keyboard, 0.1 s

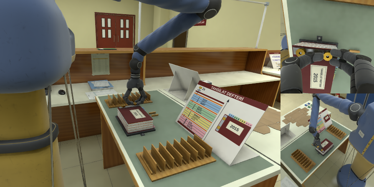R -24 444 1061, 0 100 0, 91 0 42, 17, tips 0 -22 159, 15 17 160, -15 17 161. Base. Camera 1333, 1 33 94, 100 -3 0

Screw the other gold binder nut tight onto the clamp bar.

> e3 x1 index 0 1 0 middle 0 1 0
